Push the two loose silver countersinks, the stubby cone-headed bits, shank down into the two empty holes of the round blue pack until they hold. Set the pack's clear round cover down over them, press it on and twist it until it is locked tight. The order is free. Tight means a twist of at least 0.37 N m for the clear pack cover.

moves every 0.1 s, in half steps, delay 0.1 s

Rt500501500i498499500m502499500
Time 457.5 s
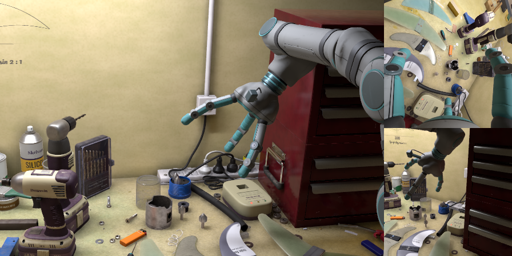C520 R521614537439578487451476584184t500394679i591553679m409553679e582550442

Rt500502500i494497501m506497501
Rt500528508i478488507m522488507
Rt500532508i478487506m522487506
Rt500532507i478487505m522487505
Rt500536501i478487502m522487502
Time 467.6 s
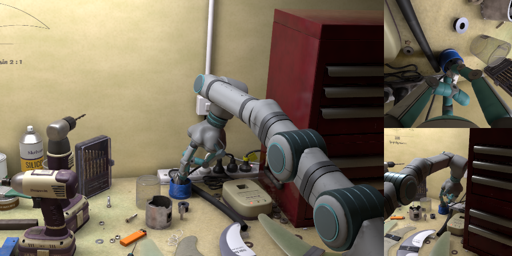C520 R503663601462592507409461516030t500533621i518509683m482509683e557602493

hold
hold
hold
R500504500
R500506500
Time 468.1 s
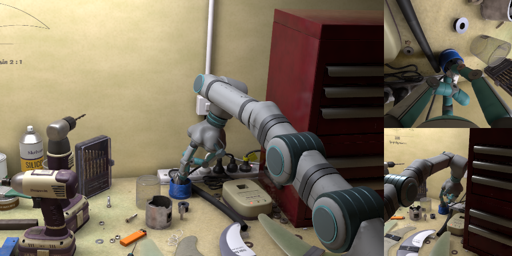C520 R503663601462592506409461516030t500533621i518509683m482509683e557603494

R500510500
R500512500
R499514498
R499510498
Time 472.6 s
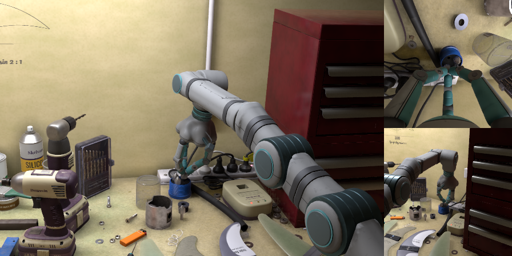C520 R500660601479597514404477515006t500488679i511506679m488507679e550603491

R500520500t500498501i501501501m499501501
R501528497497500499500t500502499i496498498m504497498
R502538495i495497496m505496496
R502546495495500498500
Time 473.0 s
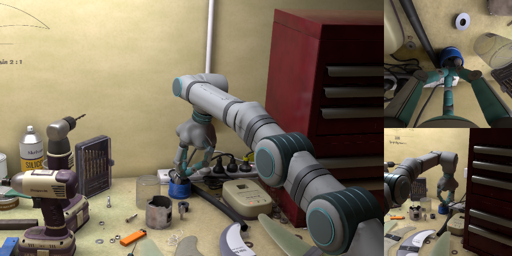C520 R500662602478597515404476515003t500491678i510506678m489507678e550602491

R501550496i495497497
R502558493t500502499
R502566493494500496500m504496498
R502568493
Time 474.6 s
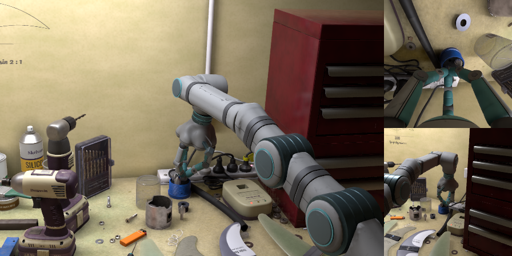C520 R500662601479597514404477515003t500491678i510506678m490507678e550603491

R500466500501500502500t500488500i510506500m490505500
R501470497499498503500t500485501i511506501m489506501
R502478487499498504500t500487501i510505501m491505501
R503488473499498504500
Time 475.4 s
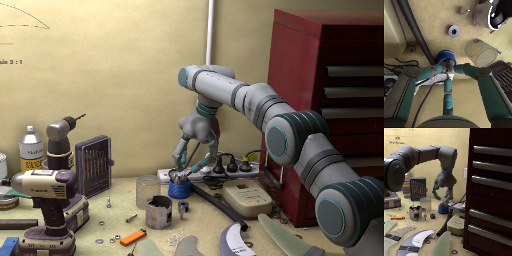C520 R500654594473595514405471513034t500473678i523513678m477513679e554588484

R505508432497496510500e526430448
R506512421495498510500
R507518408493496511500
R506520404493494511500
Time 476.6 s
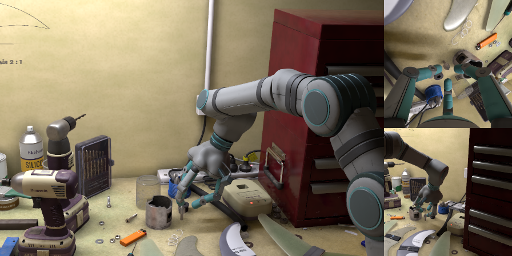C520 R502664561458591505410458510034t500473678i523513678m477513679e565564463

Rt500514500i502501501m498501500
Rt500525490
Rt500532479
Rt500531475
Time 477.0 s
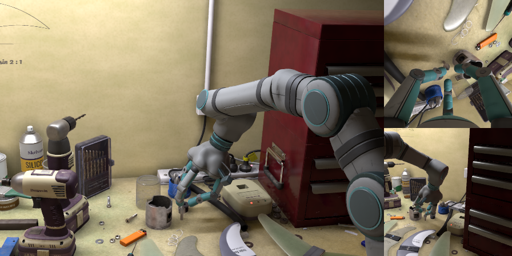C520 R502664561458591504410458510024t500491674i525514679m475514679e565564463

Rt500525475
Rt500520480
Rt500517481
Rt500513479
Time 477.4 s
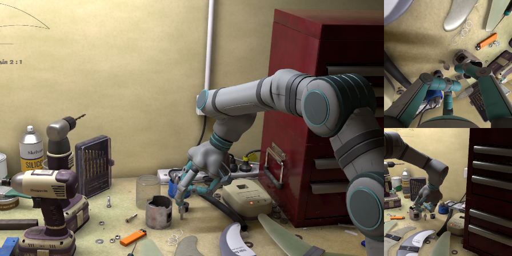C520 R502664561458591504410458510035t500524644i525514679m475514679e565564463

Rt500508485
Rt500503492
Rt500500495
Rt500500496
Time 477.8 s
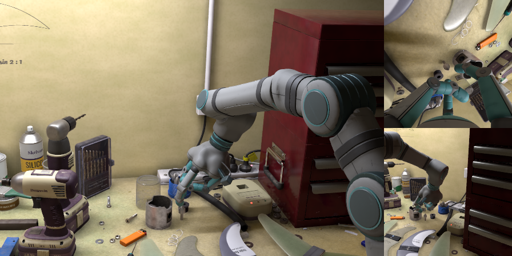C520 R502664561458591504410458510041t500534626i525514679m475514679e565564463

R500500500t500499497
R501508502t500500497
R501518502t500500497
R500528500
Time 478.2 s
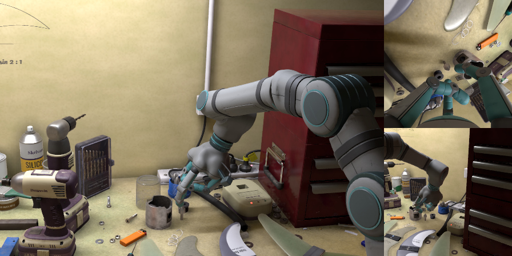C520 R502666561458591504410458510041t500533621i525514679m475514679e565564464

R500534500
R500530500
R500520500t500500501
R500510500t500500502
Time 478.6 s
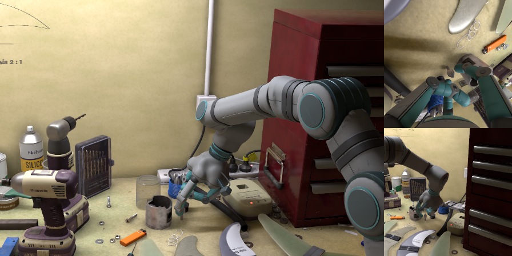C520 R502672561458591504410458510041t500534620i525514679m475514679e564566465

Rt500500503
hold
hold
Ri493496501m507496501
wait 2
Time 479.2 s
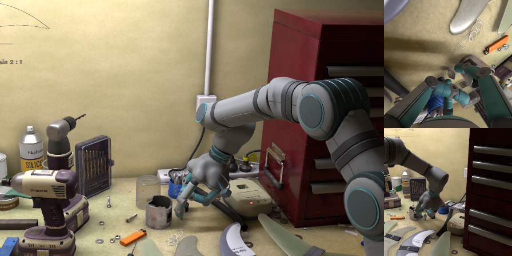C520 R502673561458591504410458510040t500534623i524514680m476514679e564566466

Ri492495498m508496499
Ri491495497m509495498
Ri491495497m509495498
Ri491496498m510496497
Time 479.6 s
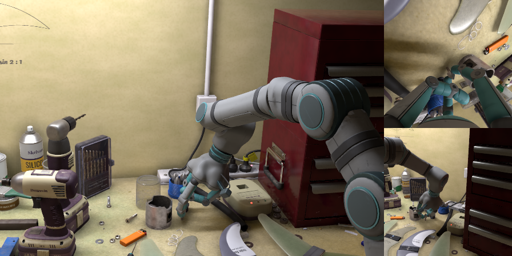C520 R502673561458591505410458510029t500534623i517509680m483509680e564566466

Ri490498498m512497496
Rt500500498i487500497
Rt500500497
Ri487499495
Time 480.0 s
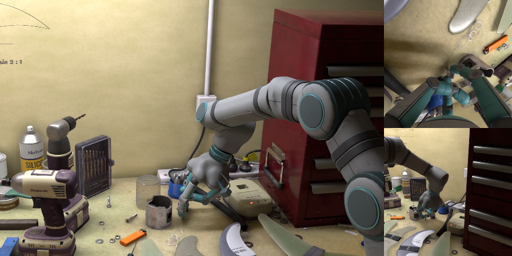C520 R502672561458591505410458510027t500534623i517507682m484507681e564566465

Rm512497495
hold
R501496497501502502500
R500484500503506501500
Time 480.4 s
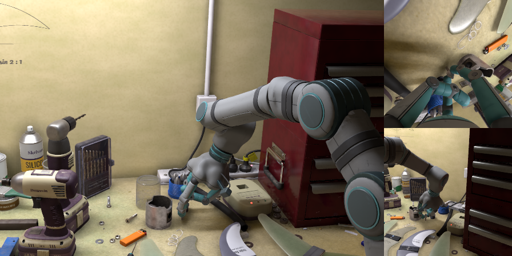C520 R502672561458591505410457510027t500534620i516508682m483508682e564566465

R500468511504512505500
R502456523505516507500
R504456541507520508500
R500456559508524510500
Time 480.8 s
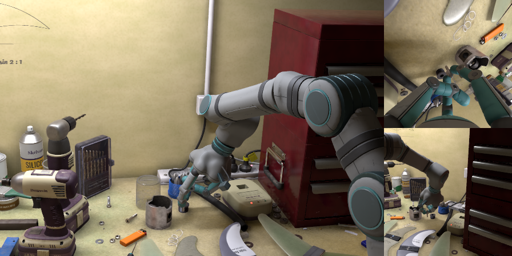C520 R502665565455588512413453518026t500534620i516508682m483506682e566564463

R501462568510526509500
R502464570511526507500
R502466570511524507500
R502472570511524507500
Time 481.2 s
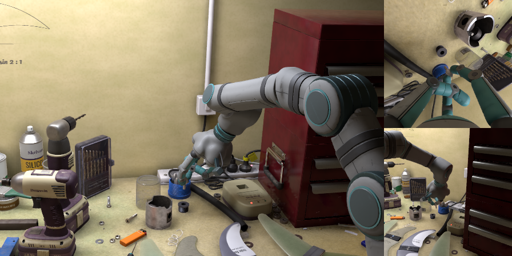C520 R502656580453584527421447530026t500534620i516508682m484506681e566564464

R501484561512522504500
R498496548510518505500
R499508526508514504500
R501516508507510502500
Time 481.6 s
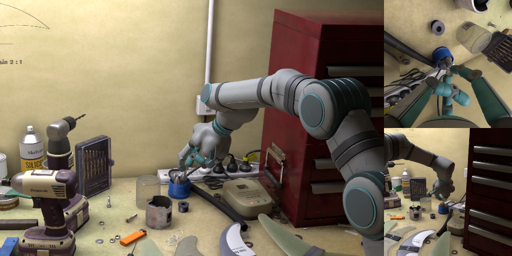C520 R503654593455580539428441538026t500534620i516508682m484506681e565567467

R499512498
hold
R500500500
hold
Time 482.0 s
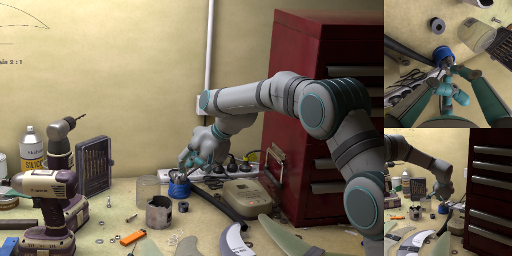C520 R503656593456579543430440539026t500534620i516508682m484506681e565566467

hold
hold
R502504499497500503500
R500510500496502506500
R500518500493502509500
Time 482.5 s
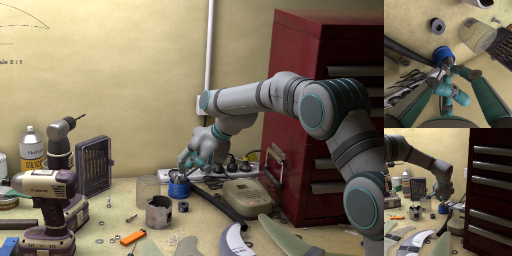C520 R503657593455579542431440540026t500534620i516508682m484506681e565567468

R499522498489502510500
R502520499491502510500
R500512500495500508500
R500508500497500503500
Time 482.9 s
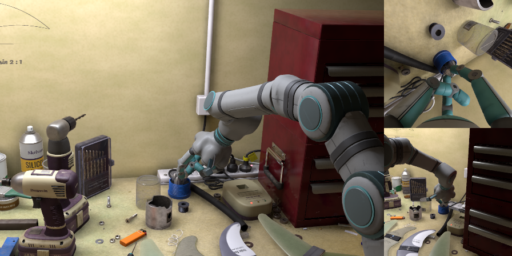C520 R502661593451578538435438544026t500534620i516508682m484506681e565569470

R500508500
R500506500
R502504499
R501504497
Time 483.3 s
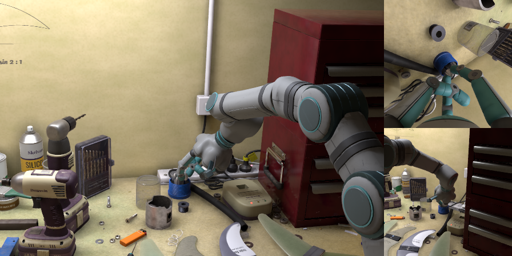C520 R503662593450578537436438545026t500534620i516508682m484506681e565570471

R501504496
R502504495
R502504495
R501502497496500499500
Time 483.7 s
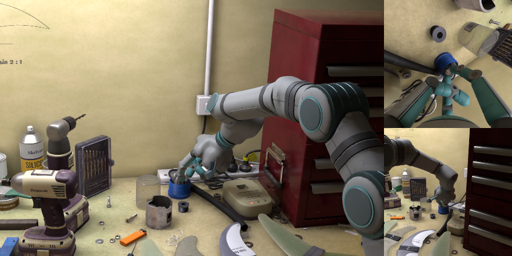C520 R503662592450578537436438545026t500534620i516508682m484506681e566569471

R498498501490500497500
R496498506484500491500
R495498508479500489500
R495498510477500489500
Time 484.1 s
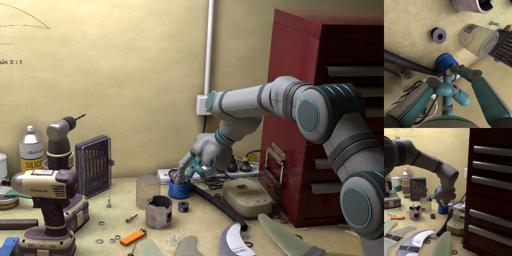C520 R503663592452582531434443549026t500534620i516508682m484506681e564571473

R495498510479500489500
R496500508485500493500
R498502505490500497500
hold
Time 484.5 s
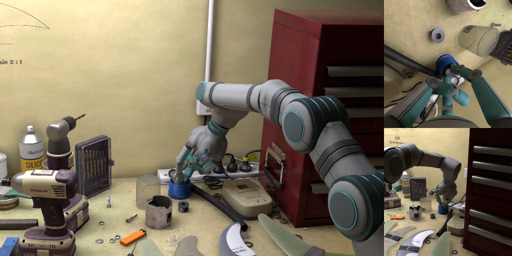C520 R502662594459589519431456557026t500534620i516508682m484506681e560579480

R500504500499500498500
hold
R500502500
hold
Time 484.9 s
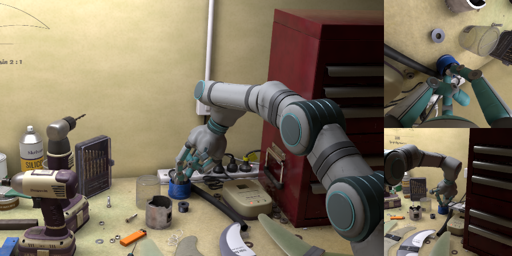C520 R502662594460590517430458558026t500534620i516508682m484506681e560581481

R500504500
R500508500
R500510500
R500514500
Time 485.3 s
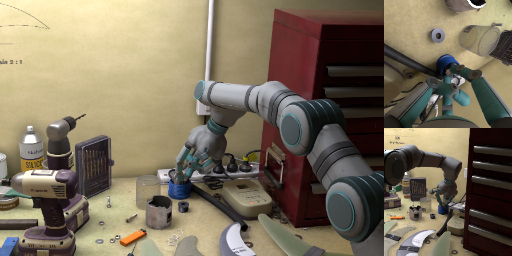C520 R502663594460590517430458558026t500534620i516508682m484506681e560581481

R499516498
R499518498t500500503
hold
Ri490498496
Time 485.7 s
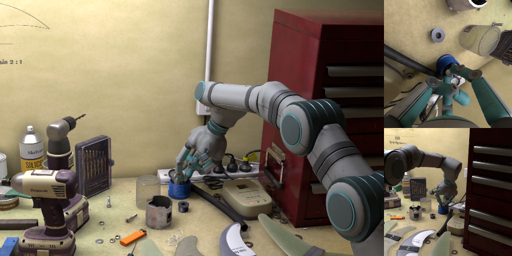C520 R502663594459590518430457557026t500534622i515508681m484506681e560581481

R501516497t500500498
R501512497t500500497
hold
hold
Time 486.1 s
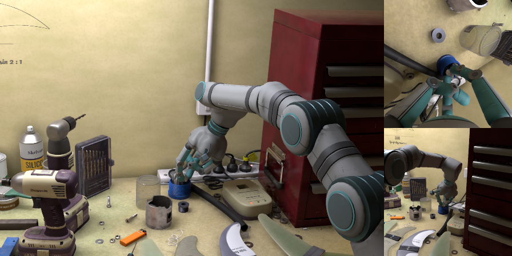C520 R502663594459590517430457558026t500534620i516508682m484506681e560581481

hold
Rt500500501i506503500m494503500
Rt500500502i507504500m493504500
Rt500500503
Ri510505502m490505502
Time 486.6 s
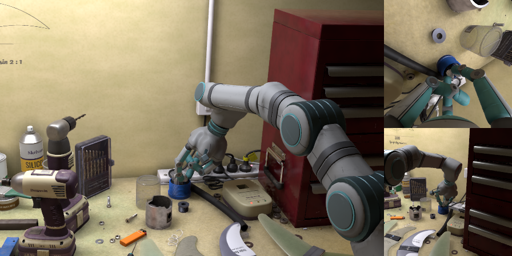C520 R502664594459590517430458558029t500534621i517510680m482508680e560581481

Ri512504504m488504504
Rt500500497i511502504m488503504
Ri502497502m499499502
Ri496497500m506497499
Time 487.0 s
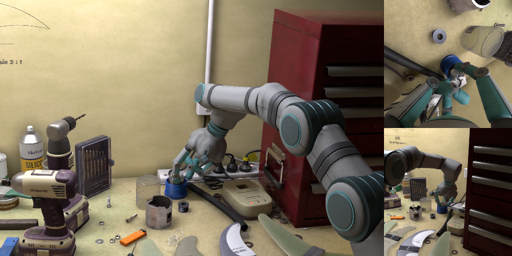C520 R502665594460590517430458558045t500534621i528514683m471512683e560581481

Ri493498498m508498498
Rt500500501i496501497m504501497
Ri500503498m500503498
Rt500500502i501503498m500502498
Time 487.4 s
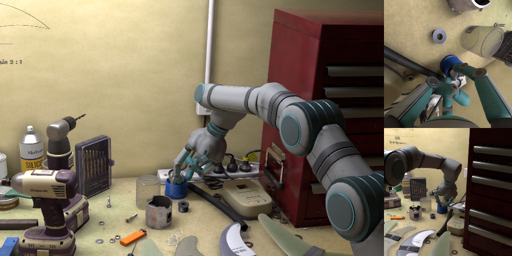C520 R502665594460590517430458558037t500534621i523512681m478511681e560581481

Rt500500502i499501498
Rt500500502
R500494500i499499499
R500486500
R496476501504496494500
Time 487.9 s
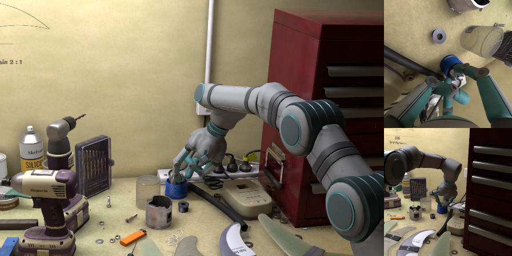C520 R502664594460590517430458558037t500534623i522513679m478512680e560581481

R492470503508486482500m499501500
R491470503511476471500i501501499m499501499
R491476503510468462500
R491482503506468464500i501501500
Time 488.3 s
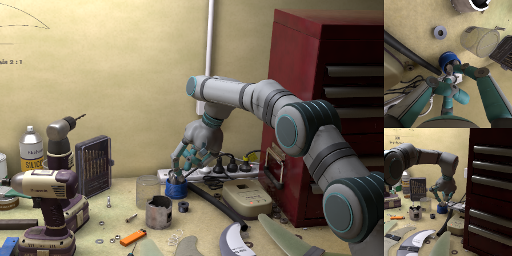C520 R501658594469593518420464548037t500534623i522513679m477513679e557582481

R491484503501474472500
R494490502498484484500
R498496501
R500498500499498498500
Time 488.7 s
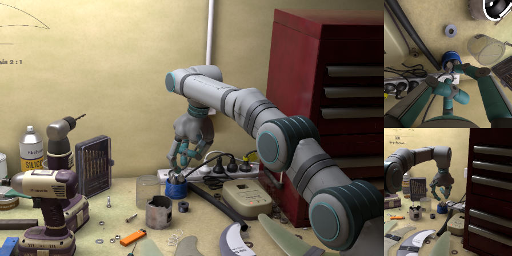C520 R500655595486598516406481530039t500534623i523514679m477513679e550592485

hold
R500500500
hold
R496500499t500456555i495497500m504498500
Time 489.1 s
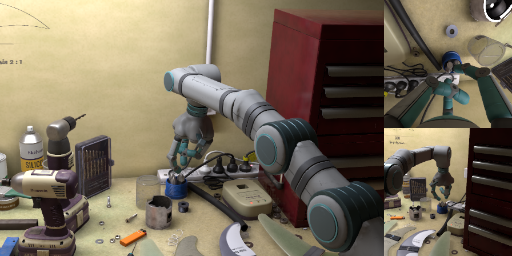C520 R500655595486598515406482529039t500534623i523514679m477513679e549593485

R487500500t500454556
R485500499i495497500m504498500
R491500499i495497500m505498500
R496500501i495497500m504498500
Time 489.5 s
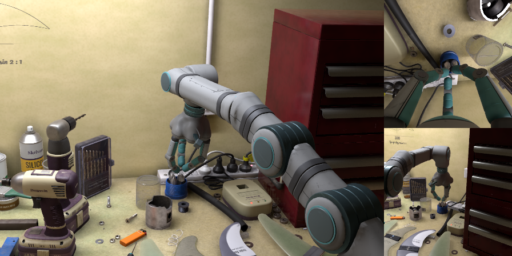C520 R498655595486598515406482529016t500490678i519511679m481511679e548595486

Ri495497499m504498500
R500506500i495497500m505497500
R500510500i495497500
R500516500m505497500
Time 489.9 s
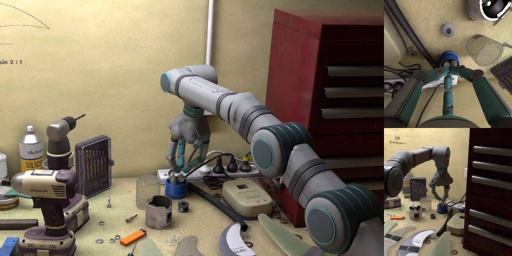C520 R498656595486598515406482529010t500488679i513508679m486508679e548595486

R500520500t500503499i497498498m503498498
R500520500t500501500i499499500m502498500
R500518500m501499500
R500516500t500498501
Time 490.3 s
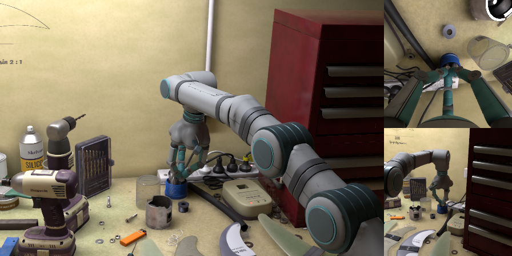C520 R498660595486598515406482529003t500490678i510506679m489506678e548595486

R501524497
R501528497
R501536496497500499500t500497501i500500499
R500544494495500498500
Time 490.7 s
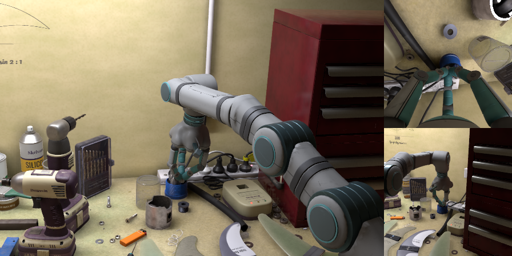C520 R498662595486598516406482529003t500490678i510506679m490506679e548594485

R500554494
R501562491493500498500t500496503
R501570491492500496500t500496502m500499500
R502566493t500500501i496497498m504496498
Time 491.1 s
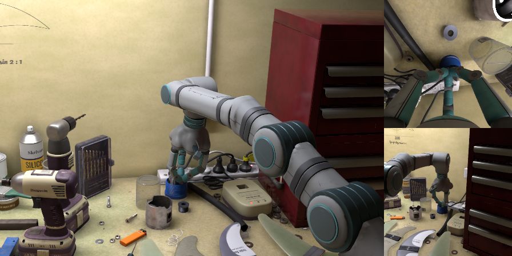C520 R498664595486598516406482530003t500491677i510507678m490507678e548594485

Rt500501499i494496497m506495497
R502558493
R501540496495500498500
R501524496497500499500
R499510498
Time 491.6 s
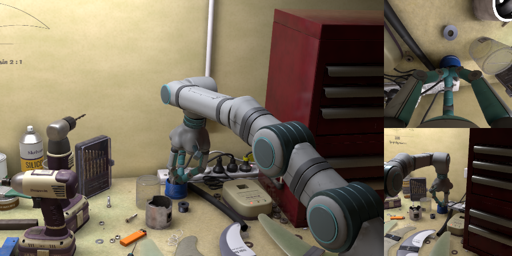C520 R498664595486598515406482530002t500491676i510506678m490507678e548594485

R500504500499500498500
R500504500m506496497
Rt500503499
hold
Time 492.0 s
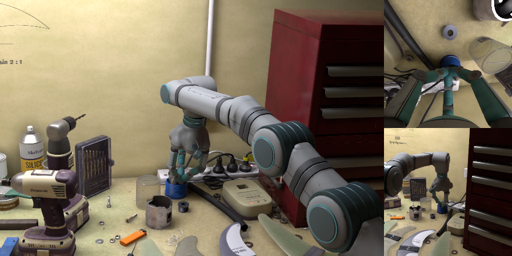C520 R498663595486598516406482529003t500490677i510506678m490506678e548594485

hold
R500500500t500501499i497498498m503498498
R500492500t500499500i500499500m500499500
R500482500t500498500i502501500m498501500
R500472500t500496500i504503500m496502500
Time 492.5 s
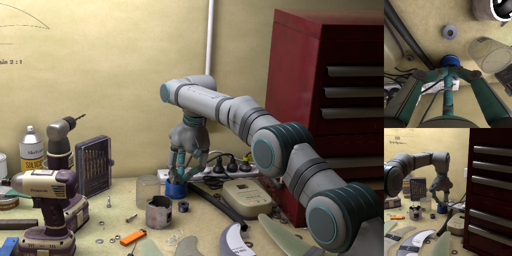C520 R498662595487598515406483530003t500489677i510505678m490506678e548595485

R500470500t500488500i511507500m489506500
R497470499500498500500t500476501i520512500m480512500
R489468493502486499500t500467502i528516501m472516501
R480470486506472498500t500465502i532519501m468519501
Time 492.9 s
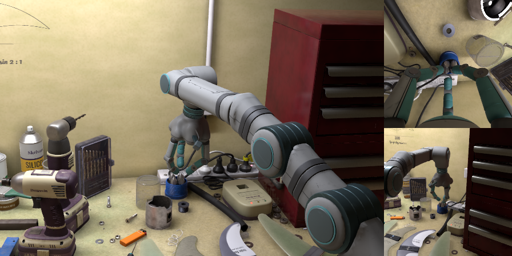C520 R497656595486598515405483528035t500472678i523513678m477514678e548595486

R475478484509460495500t500474500
R475488484512452493500i514508500
R477498485512444493500
R480492486514440493500t500499500
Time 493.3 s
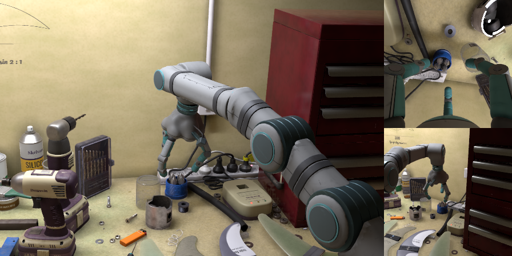C520 R492652591485597518401486494098t500441679i550529679m450530679e547591482

R483496487516440490500
R483498487516440490500
R483498487515440488500
R483498487515440488500
